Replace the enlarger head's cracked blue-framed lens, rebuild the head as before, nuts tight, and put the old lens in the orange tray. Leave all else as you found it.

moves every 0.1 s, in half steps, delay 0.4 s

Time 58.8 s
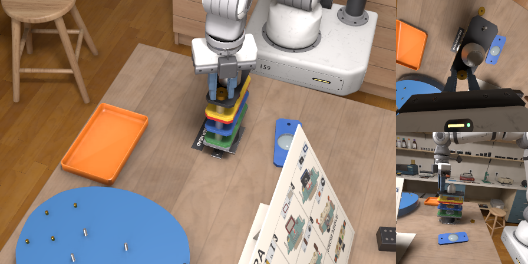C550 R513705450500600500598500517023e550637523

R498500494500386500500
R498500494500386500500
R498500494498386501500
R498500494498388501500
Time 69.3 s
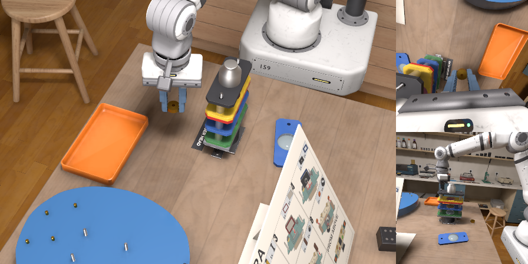C550 R489722456500600500401500512023e538643519

R497540497
R497522497
R497516497
R497510497
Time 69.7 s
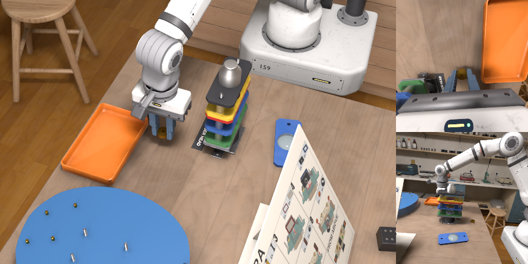C550 R484744457500600500407500536023e532648514

hold
hold
R497502497
R496500495500500500513
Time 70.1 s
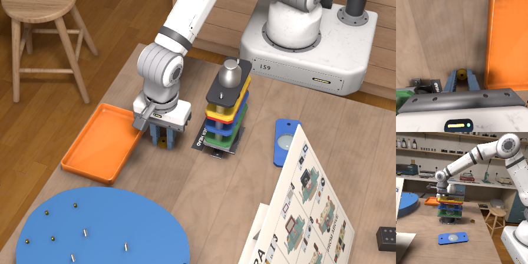C550 R484750457500600500407500536023e530650512

hold
hold
hold
R497498497
R497486497
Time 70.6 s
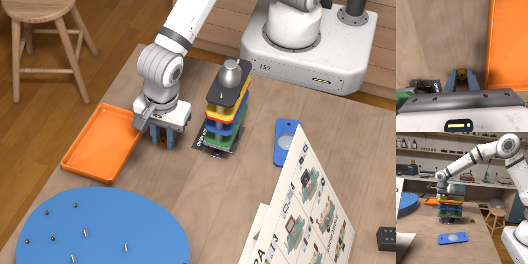C550 R484750457499600500407499536027e530650512

R497466497502500499536
R497436497
R499412496
R503398497
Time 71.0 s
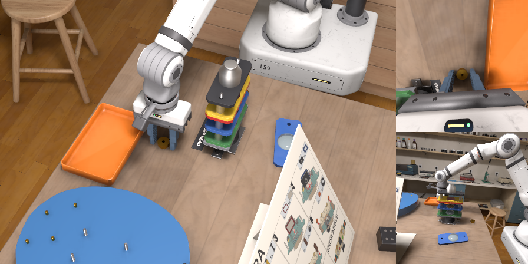C550 R484749457499600500407499536036e530649512

R507394496499500498500
R520398498
R532402501
R545404504
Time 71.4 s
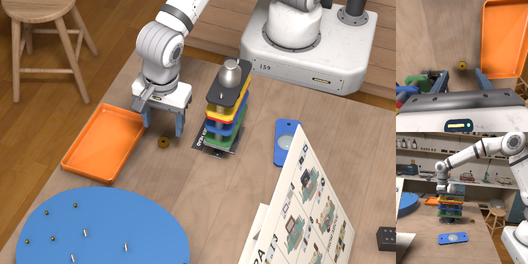C550 R485734457499600501407499536067e533646516

R553408504
R555410505
R557412504
R564422507
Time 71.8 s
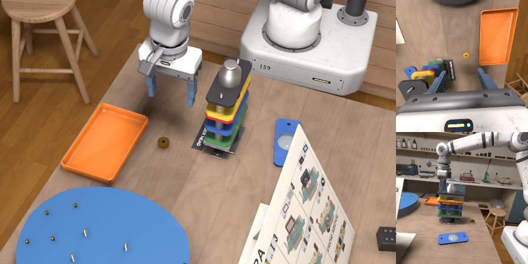C550 R490712458500600500407500536072e539641522

R573442506
R571490507
R557536504
R532562501
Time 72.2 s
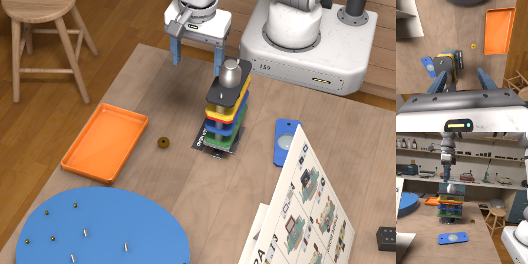C550 R503693460500600500407500536072e547636528

R508566498
R497552497
R496534495
R499516496
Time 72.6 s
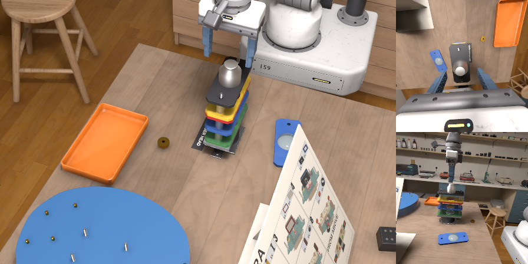C550 R518693462500600500407500536072e554632535

hold
hold
hold
R497508497500500500496
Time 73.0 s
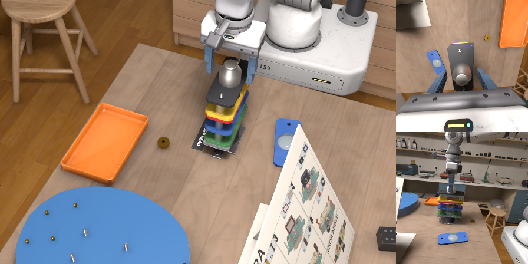C550 R518703462500600500407500536072e555632534

R497518497
R497522497
R497518497
R497510497
hold
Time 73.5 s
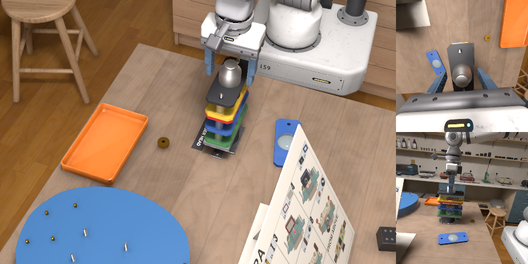C550 R518705462500600500407500536072e555632534

hold
R499500496500500500460
R499500496500500500460
R497500497500500500460
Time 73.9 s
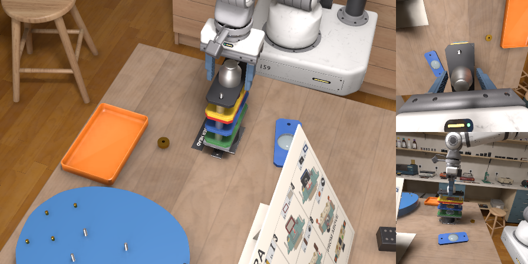C550 R518708462500600500407500536068e554633534

R496500495500500500460
R496500495500500500490
R497500497500500500490
R497500497500500500490
hold
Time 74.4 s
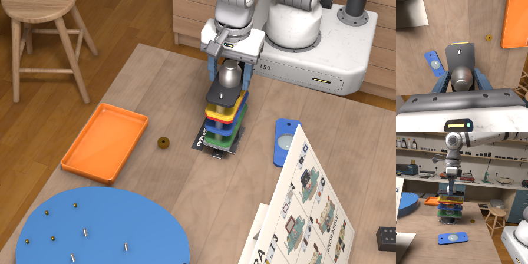C550 R518708462500600500407500536058e554632534

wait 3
R499492496
R499482496
R497466497
R496454499
R482446511
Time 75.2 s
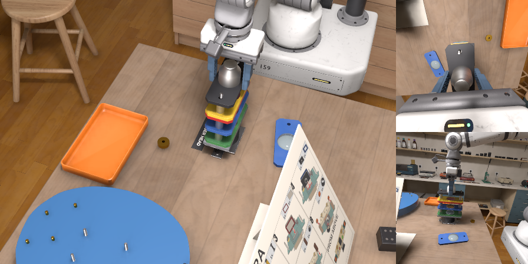C550 R518708462500600500407500536057e554633534

R466448528
R452484545
R444524553
R446556551
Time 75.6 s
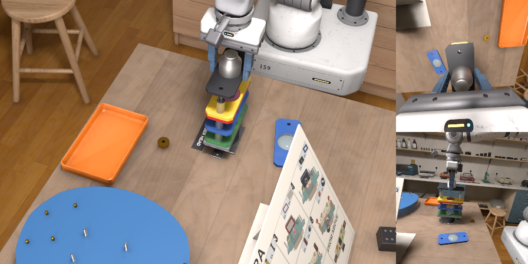C550 R517700463500600500407500536057e555632535

R451570545
R454578542
R456580542
R462584536
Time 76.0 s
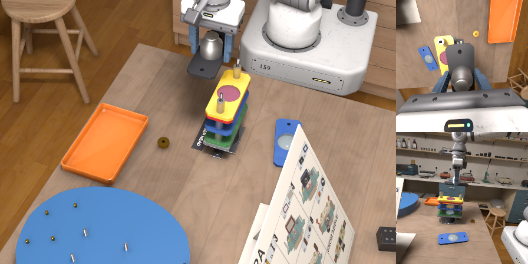C550 R507700473500600500407500536057e554631540

R470590525
R479594514
R488596508
R494592502
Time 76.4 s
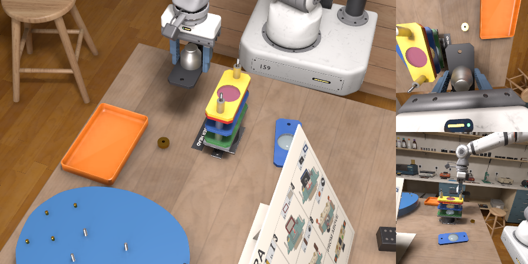C550 R498717483500600500407500536057e551631541

R495584497
R495562497
R498538499
R498520499
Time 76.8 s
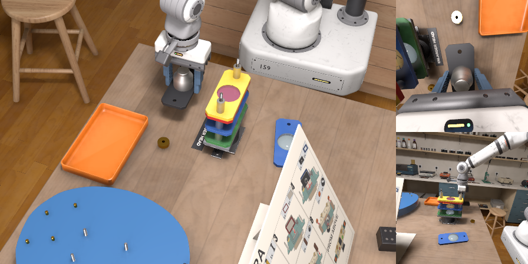C550 R495738486500600500407500536057e545633537

R497516497
hold
hold
hold
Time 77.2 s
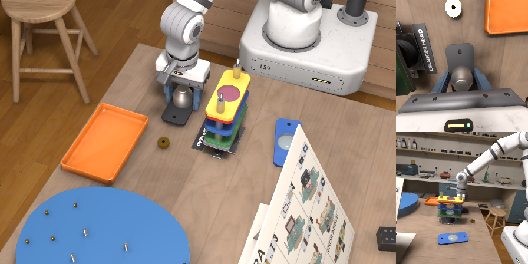C550 R495749486500600500407500536057e541636532

R497500497500500500511
hold
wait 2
R498498499
R498484499
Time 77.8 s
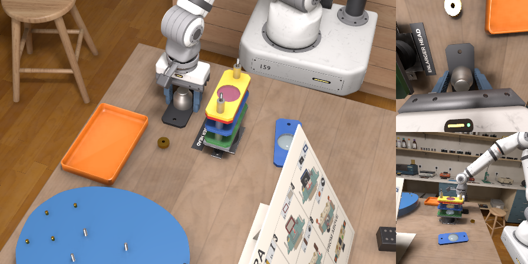C550 R495751486500600500407500536057e540637531

R497464497
R497438497
R499418496500500500464
R505408495
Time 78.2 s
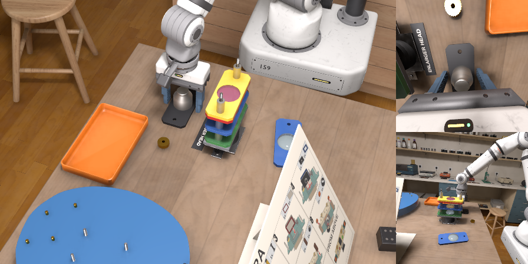C550 R495750486500600500407500536068e540637531

R510408491
R521412486
R534416482
R540418478
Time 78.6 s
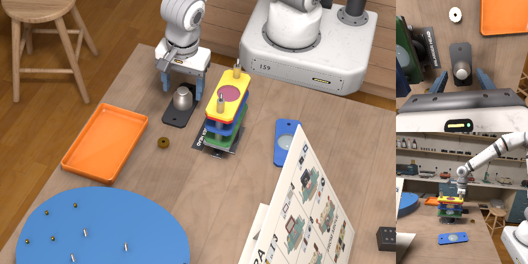C550 R495740486499600500407500536068e545634536

R540416478
R538416479501500498500
R542420478
R552436473
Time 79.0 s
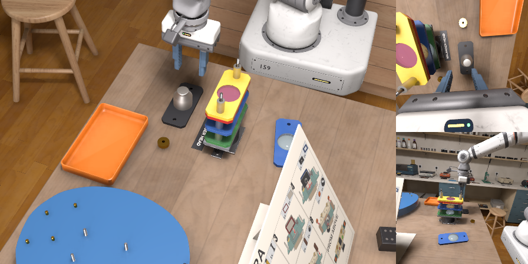C550 R499720484499600500407499536045e552631543

R563460467
R556500470
R541538476
R521552486
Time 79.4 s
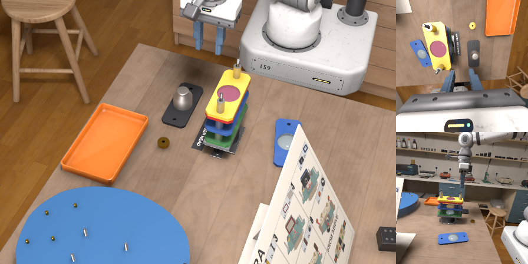C550 R509700480499600500407499536032e557629546

R507544494
R497524497
R497508497
hold
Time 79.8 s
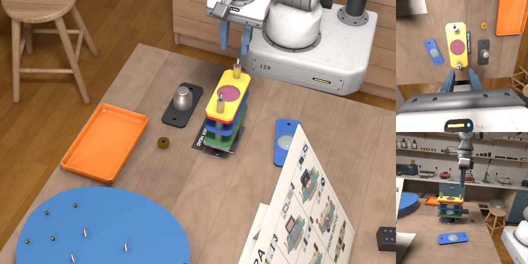C550 R521699475499600500407499536032e560629546

hold
R497514497500500500494
R499528496
R499534496
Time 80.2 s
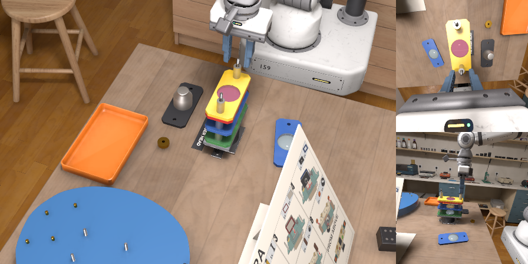C550 R522705474500600500407500536032e560629545

R499532496
R497518497
R497506497
hold
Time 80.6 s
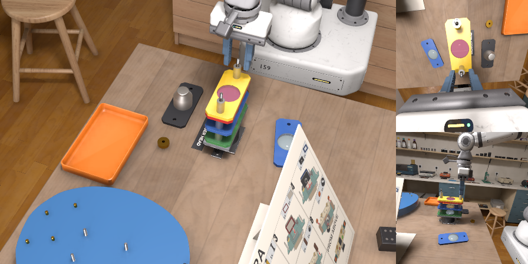C550 R523707474500600500407500536032e559629545

R499500496500500500474
hold
hold
hold
hold
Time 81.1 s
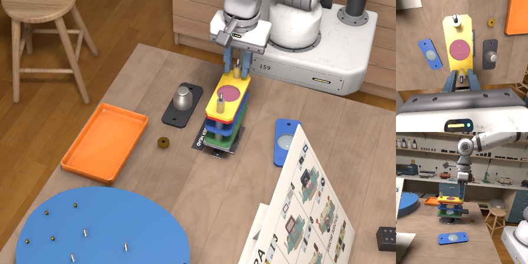C550 R523712474500600500407500536026e559630544

hold
hold
hold
R497482497
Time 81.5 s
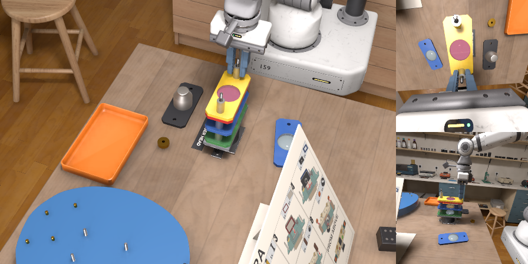C550 R523712474500600500407500536016e559630544

R497462497
R498436499
R498418501
R494422523
R490444546
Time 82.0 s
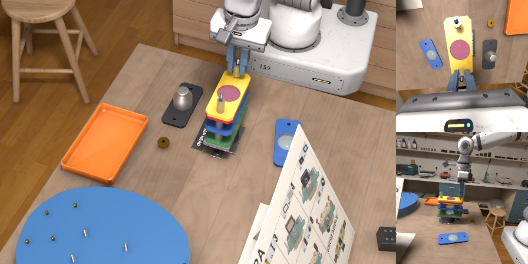C550 R523710474500600500407500536015e559629544

R490498559
R490552559
R490586544
R493598533
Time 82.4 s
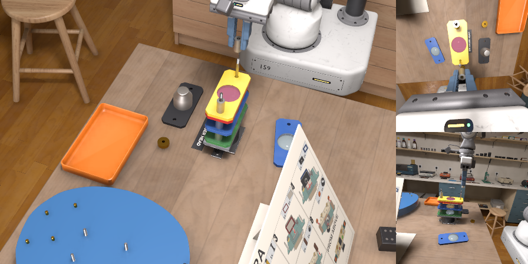C550 R522696476500600500407499536015e561629549

R493604527
R491602527
R491602527
R493602525
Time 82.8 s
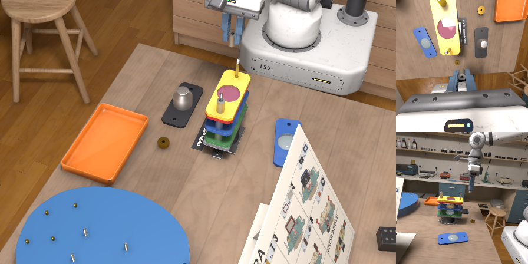C550 R520706490500600500407500536015e564628556

R495598518
R496590509500502500500
R496566501
R496540499
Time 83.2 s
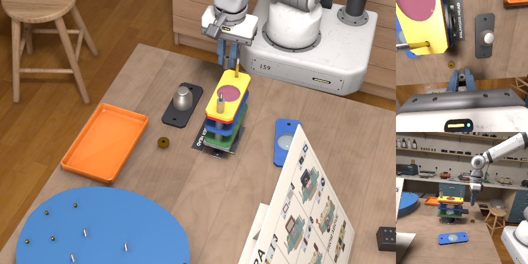C550 R519729496500600500407500536015e562628554

R497522497
R497514497
R497508497
hold
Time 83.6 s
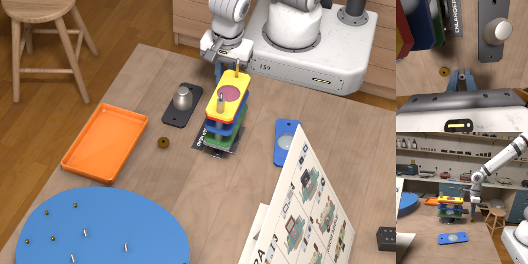C550 R519746498500600500407500537015e557629547

hold
R498502499
R498500499500500500517
hold
hold
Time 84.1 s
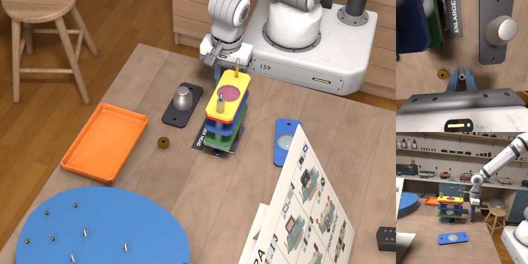C550 R519748498500600500407500537015e556630545

hold
hold
hold
hold
R497494497
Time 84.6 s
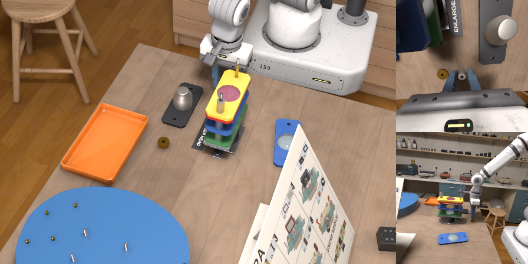C550 R519748499500600500407500537031e556630546

R499486496
R499474496
R497460497
R498430499
R497402497
R497390488
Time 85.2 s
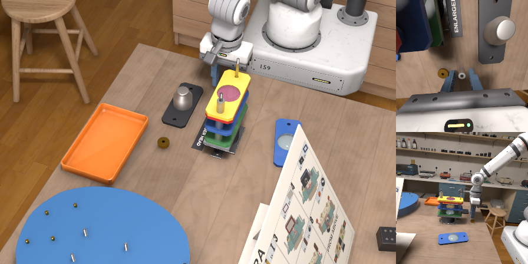C550 R519746498500600500407500537032e557629547

R495392476
R494398458
R491406440
R486416423
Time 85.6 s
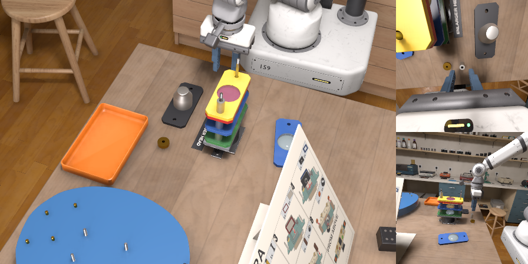C550 R519732498500600500407500537032e562628554

R484426413
R485440402
R484454394
R483472388
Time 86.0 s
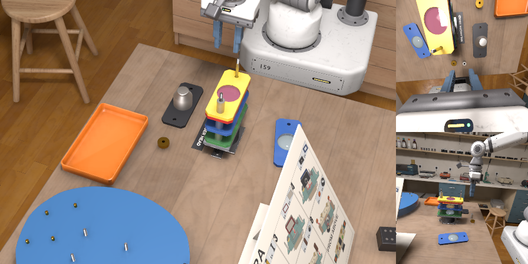C550 R518709491499600500407500537032e564628556

R482492387
R483522403
R487546427
R492552459
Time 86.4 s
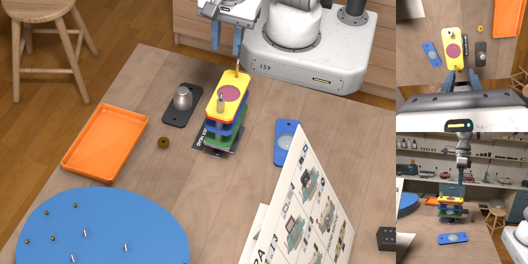C550 R516697474500600500407500537032e557630542

R495544483
R498524494
R499508496
hold
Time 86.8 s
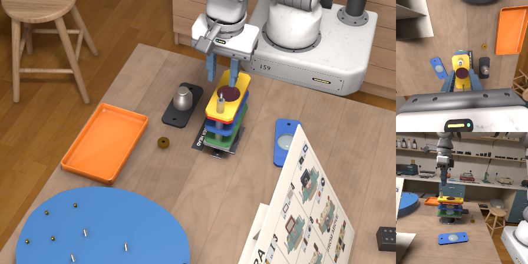C550 R513699452500600500407500537032e550636525

hold
R496514495500498500494
R496530495
R496536495
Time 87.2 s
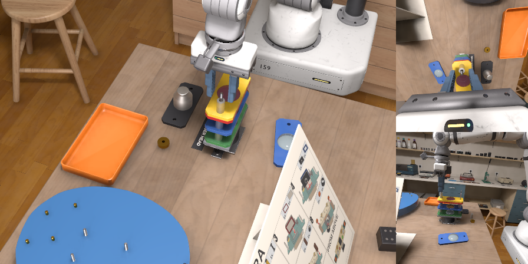C550 R513705450500600500407500537032e550637523

R497530497
R499518496
hold
hold
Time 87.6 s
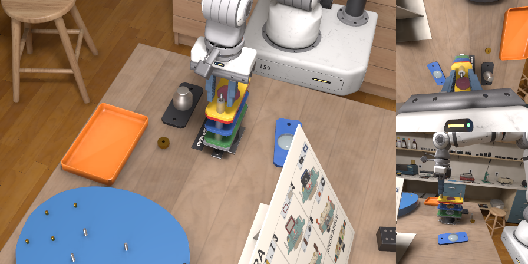C550 R513708450500600500407500536029e549637523

R496500495500500500474
hold
hold
hold
hold
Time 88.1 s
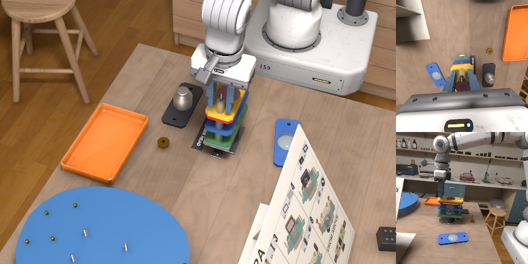C550 R513712450500600500407500536026e549638523

hold
hold
hold
R497482497
